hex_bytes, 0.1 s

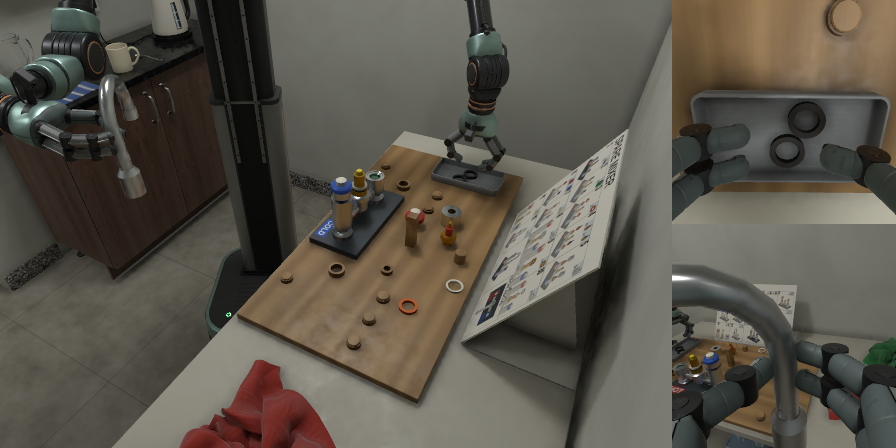R -352 350 641, 97 17 -18, -19 0 -98, 13, tips 0 -15 144, 12 15 145, -12 14 145. L 313 645 998, 0 100 0, -85 0 53, 44, tips 0 32 129, 12 -29 131, -12 -30 131. Base. Camera 717, -2 64 77, 100 3 0

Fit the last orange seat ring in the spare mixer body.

800800800800800800FFF8008008008008008008008008009107DA77F8017FD861A4F800800800800800800800800800800800800
